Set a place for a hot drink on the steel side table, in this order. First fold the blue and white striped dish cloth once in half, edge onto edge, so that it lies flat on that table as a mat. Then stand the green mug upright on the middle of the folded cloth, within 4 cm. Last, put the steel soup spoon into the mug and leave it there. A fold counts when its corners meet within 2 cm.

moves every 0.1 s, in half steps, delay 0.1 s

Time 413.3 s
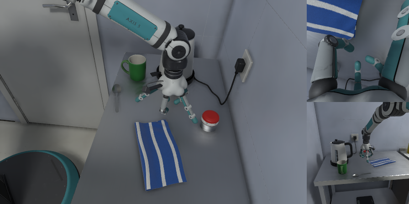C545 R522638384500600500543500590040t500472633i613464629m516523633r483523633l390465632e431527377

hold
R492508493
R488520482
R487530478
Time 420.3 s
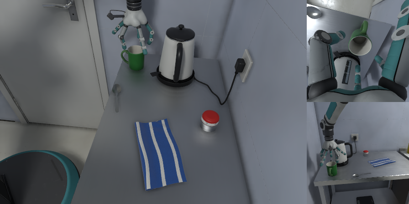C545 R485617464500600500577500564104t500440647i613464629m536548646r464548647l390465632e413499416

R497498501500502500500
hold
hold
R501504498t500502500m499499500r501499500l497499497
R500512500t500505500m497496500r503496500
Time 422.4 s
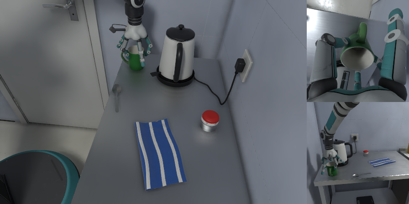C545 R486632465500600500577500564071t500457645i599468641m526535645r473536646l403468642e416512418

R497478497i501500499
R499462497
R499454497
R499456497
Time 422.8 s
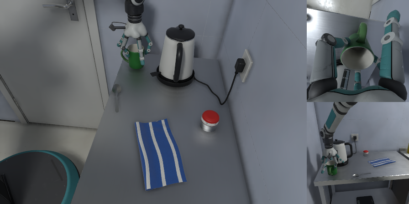C545 R486628465500600500577500564072t500457645i596469642m525535646r473536646l405469643e415507418

R499472497
R499488497
R500494500
R500494500
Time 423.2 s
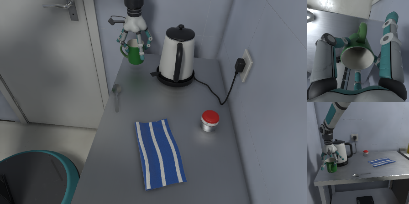C545 R486623465500600500577500564072t500457645i595469643m525535646r473536646l405469643e414504418

hold
hold
R505484476
R509470454
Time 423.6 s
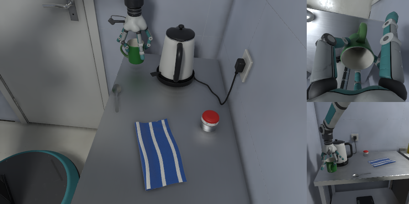C545 R486622463500600500577500564072t500457645i595469643m525535646r473536646l405469643e414503417

R511466438500502500500
R512468430500504500500
R516478418500510500500
R518488408500516500500
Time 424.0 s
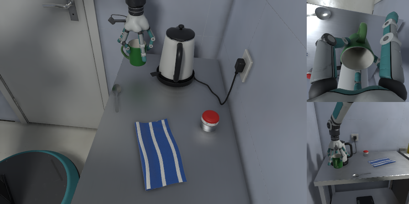C545 R489616448501600500580499560072t500457645i595469643m525535646r473536646l405469643e416494409

R518494404499520502500
R520494405500520500500
R520498405500520500500
R520496405500520500500
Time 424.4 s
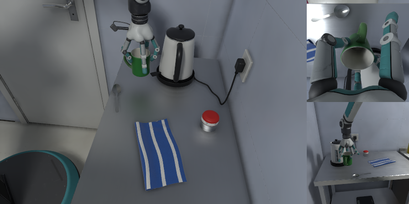C545 R494616427500600500588500547072t500457645i595469643m525535646r473536646l405469643e418490398

R518496404500520500500
R519496407498520499500
R519496407498520499500
R520496405500520500500
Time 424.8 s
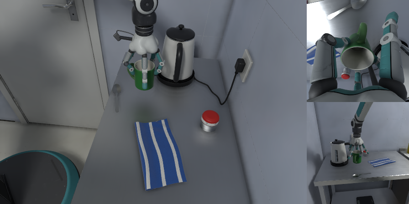C545 R499616406500600500594500533072t500457645i595469643m525535646r473536646l405469643e421489388

R518496404500520500500
R517496406500520500500
R519496407498520499500
R519496407498520499500
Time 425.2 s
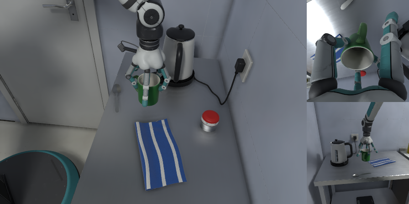C545 R503616385500600500598500518072t500457645i595469643m525535646r473536646l405469643e423490377

R517496406500520500500
R517496406500520500500m488485494r513482493
R519496407500520500500
R518496408498520499500
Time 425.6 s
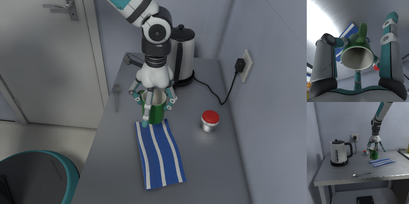C545 R508616364500600501600500502072t500457645i595469643m525535646r473536646l405469643e425494367

R517500412498520499500
R516508420500518500500
R509522443500512500500
R504534467498506499500
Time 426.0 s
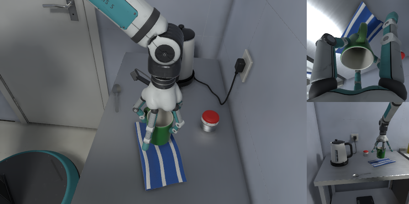C545 R512619346500600501599500490072t500457645i595469643m525535646r473536646l405469643e427501358

R501540487
R499542497
R498536499
R496530500
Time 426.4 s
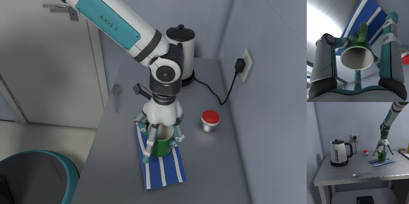C545 R512629345500600500599500489072t500457645i595469643m525535646r473536646l405469643e429509357

R497520501
R497512501
R497504501
R496504500
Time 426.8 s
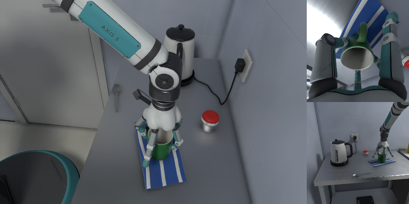C545 R512632345500600500599500489071t500457645i595469643m525535645r473536646l405469643e429511357

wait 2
Rt500512497i502499499m494492498r507491498l498499499
Rt500501500i501500500m500500501r500500501l499500500
R496502500t500500501
R496500500t500500501m500501501r500501501
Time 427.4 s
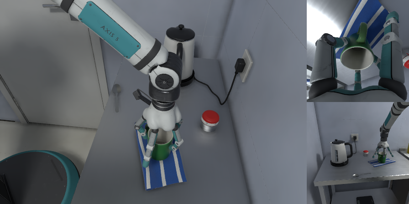C545 R512632345500600500599500489075t500455646i595469643m526536646r472538647l405469643e429511357

R496492500t500500501m500501500r500501500
R496482500t500499500i502499499m501501500l498499499
R497466501t500495500i505498497m503504500r498503500l495498497
R497452501t500491499i510496493m505506500r495506499l490497493
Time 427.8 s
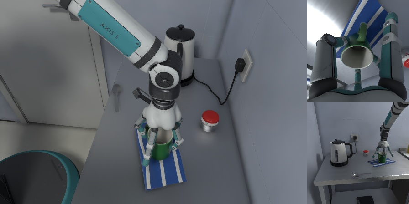C545 R512629345500600500599500489078t500453647i596469643m527538647r472539647l404469643e429508357

R497442501t500490500i513495490m506508500r494507500l487496490
R496440499r496506500
R498460499t500496500i505498496m503504500r498503500l493498495
Ri504499496
